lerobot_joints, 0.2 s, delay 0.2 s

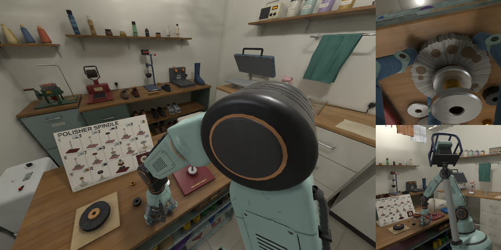R joints -19 9 124 -5 37 -27, 338 123 24, 0 1 -100, 65 76 0, 88, tips 0 -37 145, 55 22 147, -55 21 147. Torso joints 162. Base. Camera 56 163 613, 72 -44 -54, -52 -85 0
{"j1.pos": -18.9, "j2.pos": 8.6, "j3.pos": 124.1, "j4.pos": -5.0, "j5.pos": 36.9, "j6.pos": -26.8, "grip.pos": 62, "thumb_x.pos": 0.0, "thumb_y.pos": -37.2, "thumb_z.pos": 145.2, "index_x.pos": 55.4, "index_y.pos": 21.9, "index_z.pos": 146.9, "middle_x.pos": -54.9, "middle_y.pos": 20.8, "middle_z.pos": 147.0, "t1.pos": 162.4, "forward.pos": 0.0, "left.pos": 0.0, "turn_left.pos": 0.0}

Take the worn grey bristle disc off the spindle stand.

{"j1.pos": -18.5, "j2.pos": 8.3, "j3.pos": 124.7, "j4.pos": -5.0, "j5.pos": 36.7, "j6.pos": -27.2, "grip.pos": 69, "thumb_x.pos": 0.0, "thumb_y.pos": -43.3, "thumb_z.pos": 145.3, "index_x.pos": 60.8, "index_y.pos": 25.0, "index_z.pos": 146.7, "middle_x.pos": -60.2, "middle_y.pos": 24.2, "middle_z.pos": 146.9, "t1.pos": 162.4, "forward.pos": -0.1, "left.pos": 0.0, "turn_left.pos": 0.0}
